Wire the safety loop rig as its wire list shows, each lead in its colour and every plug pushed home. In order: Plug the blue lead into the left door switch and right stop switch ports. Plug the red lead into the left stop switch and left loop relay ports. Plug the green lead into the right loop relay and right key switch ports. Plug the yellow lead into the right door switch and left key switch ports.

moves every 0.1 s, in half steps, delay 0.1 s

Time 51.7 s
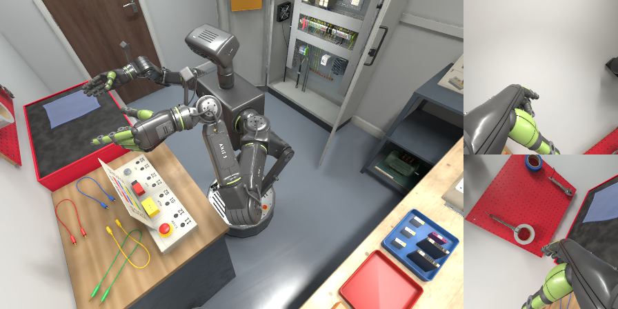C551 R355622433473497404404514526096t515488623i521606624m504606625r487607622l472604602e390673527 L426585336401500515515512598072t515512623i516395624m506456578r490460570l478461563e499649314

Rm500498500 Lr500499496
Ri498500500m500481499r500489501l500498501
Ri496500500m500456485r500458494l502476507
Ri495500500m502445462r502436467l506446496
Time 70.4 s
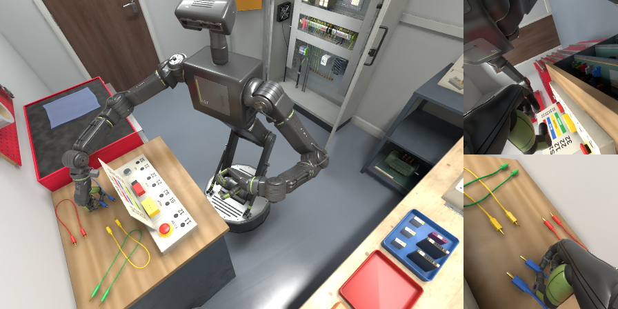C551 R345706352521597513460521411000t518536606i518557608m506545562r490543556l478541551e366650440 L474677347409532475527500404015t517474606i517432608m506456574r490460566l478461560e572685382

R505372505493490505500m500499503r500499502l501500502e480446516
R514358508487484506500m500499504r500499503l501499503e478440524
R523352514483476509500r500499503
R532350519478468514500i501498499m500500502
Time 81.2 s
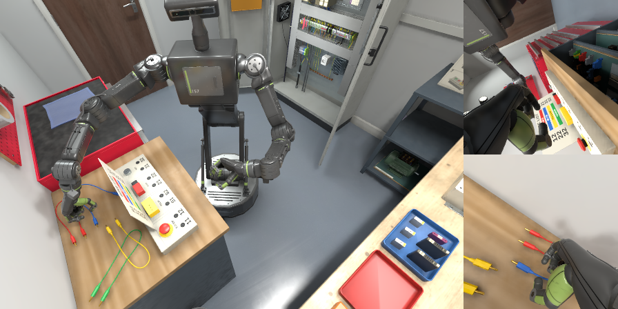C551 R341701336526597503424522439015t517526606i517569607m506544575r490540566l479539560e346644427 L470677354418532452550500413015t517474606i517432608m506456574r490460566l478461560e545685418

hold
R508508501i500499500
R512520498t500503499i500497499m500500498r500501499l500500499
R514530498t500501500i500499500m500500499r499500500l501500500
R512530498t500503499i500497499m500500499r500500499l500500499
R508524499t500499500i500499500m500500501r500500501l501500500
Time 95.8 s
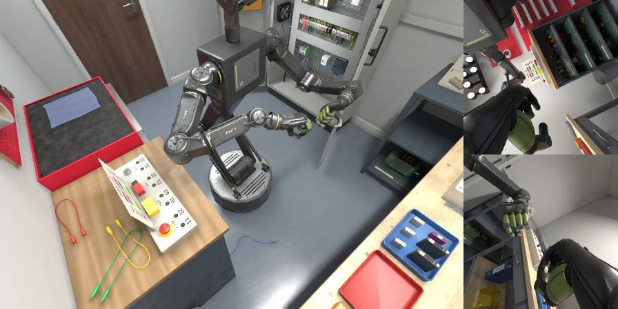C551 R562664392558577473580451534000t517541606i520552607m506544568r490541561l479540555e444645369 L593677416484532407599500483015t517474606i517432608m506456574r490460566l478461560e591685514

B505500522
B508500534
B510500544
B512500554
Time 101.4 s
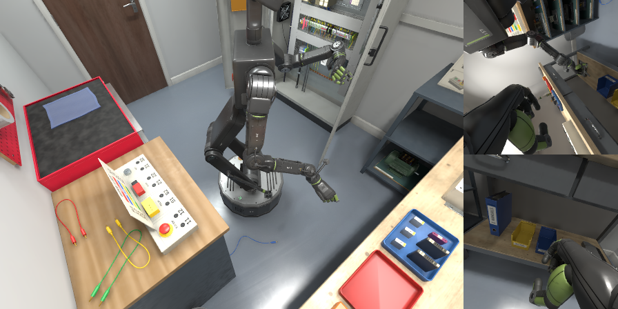C551 R608777383537592510546491412018t517524607i517570608m506544574r490540566l479539559e511704400 L637677496552532421584500554015t517474606i517432608m506456574r490460566l478461560e569685567

R389564473501522516500e458498516
R386558474501522516500
R384554476501522518500
R381550481499520518500
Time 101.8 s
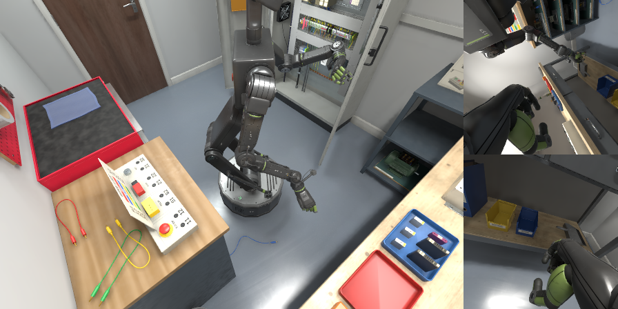C551 R584791377527596506531497405018t517524607i517570608m506544574r490540566l479539559e501703403 L637677496552532421584500554015t517474606i517432608m506456574r490460566l478461560e569685567

R379546485499520516500e460492513
R380540487499520516500
R384534488499518516500
R399526492499514514500
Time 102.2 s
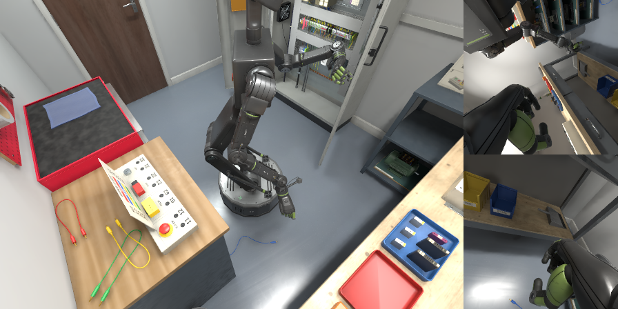C551 R557801373515599502517499401018t517524607i517570608m506544574r490540566l479539559e492702407 L637677496552532421584500554015t517474606i517432608m506456574r490460566l478461560e569685567

R420518494500512510500
R444512496499508508500
R465506498499504506500
R486502501
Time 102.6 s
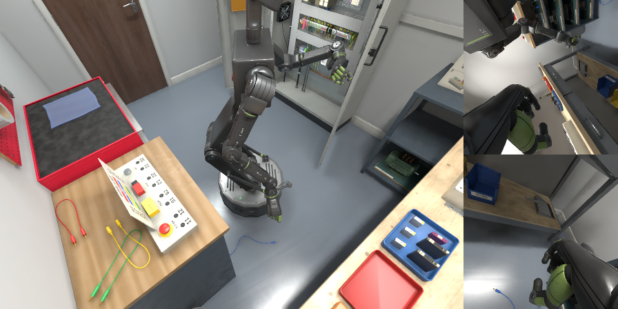C551 R541805372508600501510500400018t517524607i517570608m506544574r490540566l479539559e486700410 L637677496552532421584500554015t517474606i517432608m506456574r490460566l478461560e569685567

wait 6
R500500500
hold
hold
R500498500
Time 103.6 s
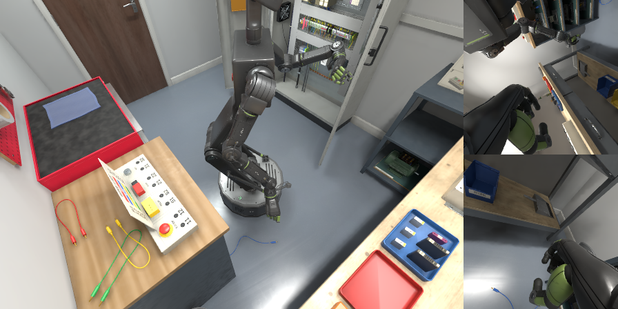C551 R540805372507600501509500400018t517524607i517570608m506544574r490540566l479539559e486700410 L637677496552532421584500554015t517474606i517432608m506456574r490460566l478461560e569685567

hold
R500500500 L498500500
R500504500e501504494 L498504500
R500512500e501512494 L500510500e500512500
R500518500e500520498 L500518500e500520500
R500524500e498526500 L498524500e500526500
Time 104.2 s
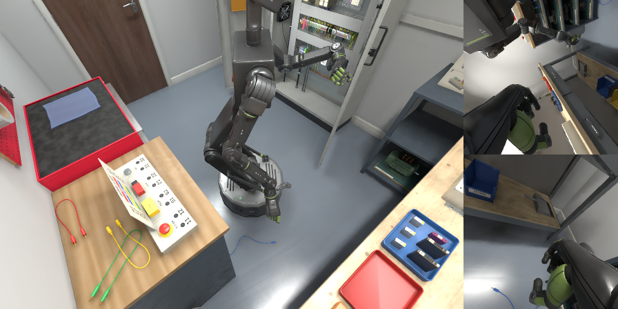C551 R540807372507600501509500400018t517524607i517570608m506544574r490540566l479539559e486701409 L637679496552532421584500555015t517474606i517432608m506456574r490460566l478461560e569686567

R500530500e498532500 L498530500e500532500
R498536500e498538498 L498534500e500538500
R498540500e500542500 L500540500e500542500
R500546500e504544501 L500548500e498544498
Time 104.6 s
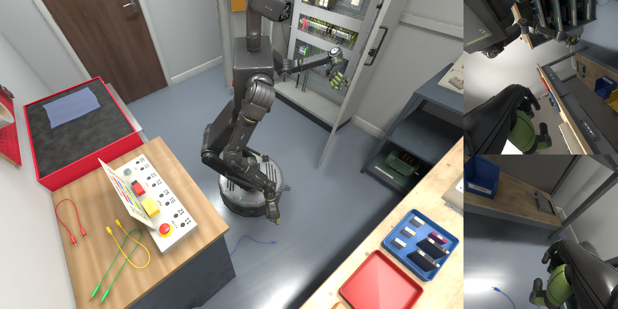C551 R540815372507600501509500400018t517524607i517570608m506544574r490540566l479539559e486708409 L637686496552532421584500554015t517474606i517432608m506456574r490460566l478461560e569693567

R500550500e509546503 L500550500e496544499
R500546500e506544501 L500546500e498544500
R498540500e500542500 L500540500e500542500
R500538500e498540500 L498538502e500542500
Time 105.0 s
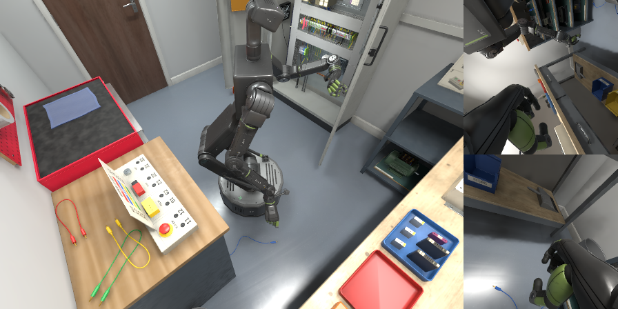C551 R540825372507600501509500400018t517524607i517570608m506544574r490540566l479539559e488718410 L637697496552532421584500554015t517474606i517432608m506456574r490460566l478461560e569703567

R500538500e498540500 L498538502e500540500
R500540500e500540500 L500540500e500540500
R500540500e500542500 L500540500e500540500
R500538500e498540500 L500538500e500540500
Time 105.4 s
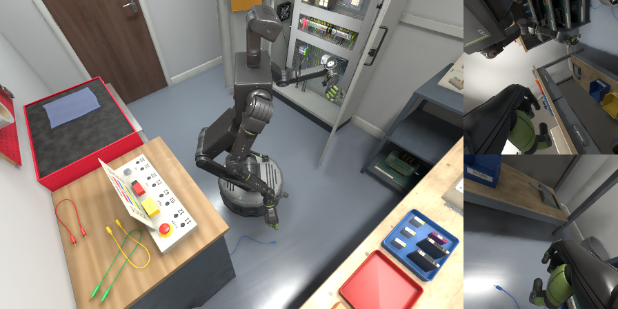C551 R540834372507600501509500400018t517524607i517570608m506544574r490540566l479539559e488727410 L637706496552532421584500554015t517474606i517432608m506456574r490460566l478461560e569712567

R500540500e500540500 L500540500e500540500
R498540500e500540500 L500540500e500540500
R500538500e498540500 L500538500e500540500
R500536500e498540498 L500536500e502540500
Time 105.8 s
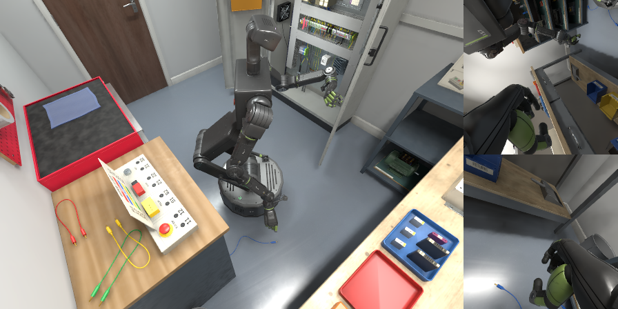C551 R540843372507600501509500400018t517524607i517570608m506544574r490540566l479539559e488736410 L637715496552532421584500554015t517474606i517432608m506456574r490460566l478461560e569721567

R500540500e500542500 L500540500e500540500
R500540500e500542500 L500542500e500540500
R500538500e500540500 L502540502e500540500
R500538500e500540500 L502538502e500540500
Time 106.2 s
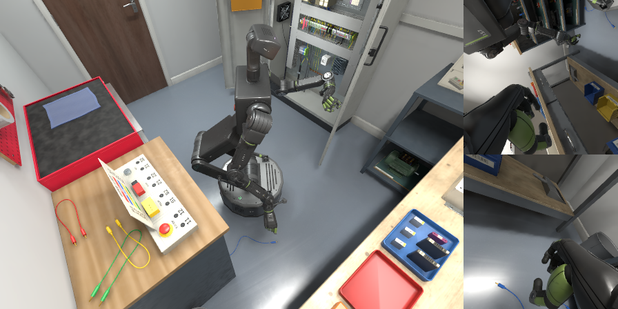C551 R540852372507600501509500400018t517524607i517570608m506544574r490540566l479539559e488745410 L636724496552532421584500554015t517474606i517432608m506456574r490460566l478461560e569730567

R500538500e500540500 L500538500e500540500
R500538500e500540500 L500538500e500540500
R500538500e500540500 L500538500e500540500
R500538500e500540500 L500538500e500540500
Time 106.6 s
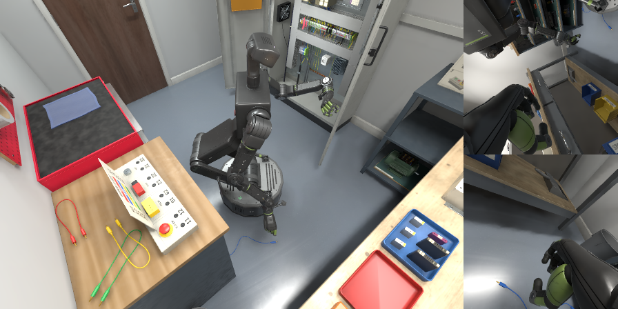C551 R540861372507600501509500400018t517524607i517570608m506544574r490540566l479539559e488753410 L637732496552532421584500554015t517474606i517432608m506456574r490460566l478461560e569738567

R500540502e502540500 L500542500e500540500
R500540502e502540500 L502542500e500540500
R502538500e500540500 L502538500e500540500
R502536498e498540500 L500536500e502540500
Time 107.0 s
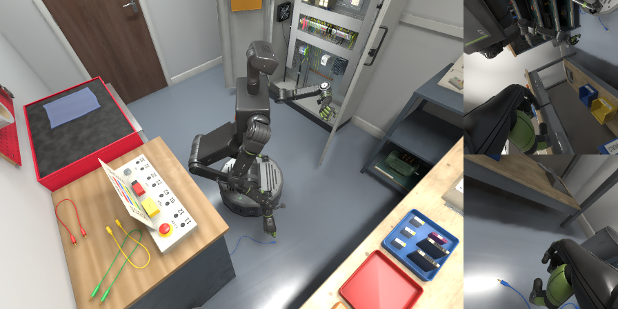C551 R540869372507600501509500400018t517524607i517570608m506544574r490540566l479539559e488762410 L637741496552532421584500555015t517474606i517432608m506456574r490460566l478461560e569747567

R500538500e498540500 L500538500e500540500
R498542500e500542500 L500542500e500540500
R500542500e502542500 L502542502e500542500
R502540500e500542500 L502542502e500542500
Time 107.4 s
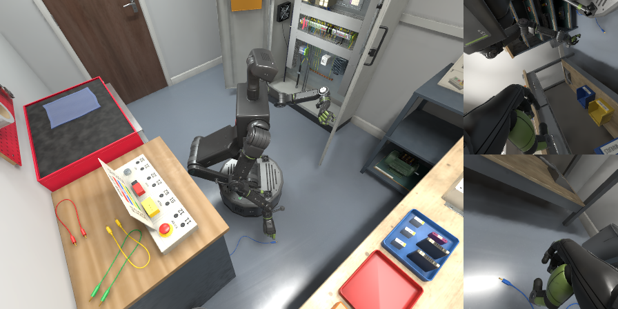C551 R540878372507600501509500400018t517524607i517570608m506544574r490540566l479539559e488771410 L636750496552532421584500554015t517474606i517432608m506456574r490460566l478461560e569756567

R502538500e498542500 L500540500e500542500
R500540500e498542500 L500540500e500542500
R498542500e500542500 L502542500e500542500
R498540500e500542500 L502542500e500540500
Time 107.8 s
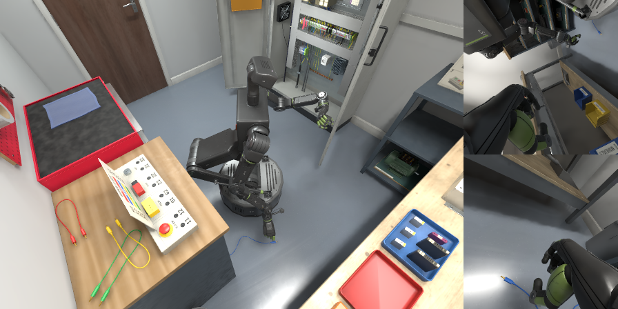C551 R540887372507600501509500400018t517524607i517570608m506544574r490540566l479539559e488780410 L636759496552532421584500554015t517474606i517432608m506456574r490460566l478461560e569765567

R500540500e500540500 L500540500e500540500
R500540500e500540500 L500540500e500540500
R502538502e500540498 L500540500e500540500
R502536500e498540498 L502538500e500540500
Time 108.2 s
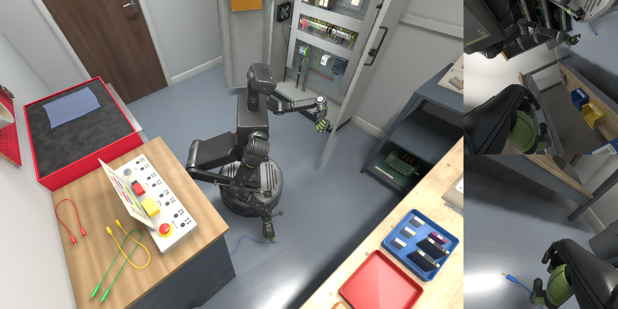C551 R540896372507600501509500400018t517524607i517570608m506544574r490540566l479539559e488789410 L636768496552532421584500554015t517474606i517432608m506456574r490460566l478461560e569774567

R500534500e496540499 L502534502e502540502
R498530500e489538498 L502530502e504538501
R500522500e493528497 L500522500e502530502
R502516500e498518498 L500516500e500518500
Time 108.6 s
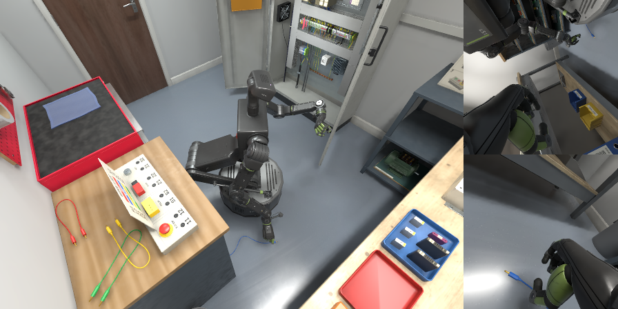C551 R540904372507600501509500400018t517524607i517570608m506544574r490540566l479539559e486797409 L637775496552532421584500555015t517474606i517432608m506456574r490460566l478461560e569783567

Re502510500 L502510500e500508500
R500504500
hold
hold
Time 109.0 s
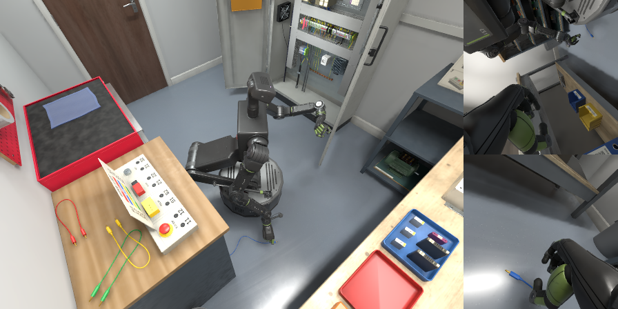C551 R540905372507600501509500400018t517524607i517570608m506544574r490540566l479539559e486800409 L637777496552532421584500554015t517474606i517432608m506456574r490460566l478461560e570785567

hold
B501495500
B504487500
B506481500
B505486500
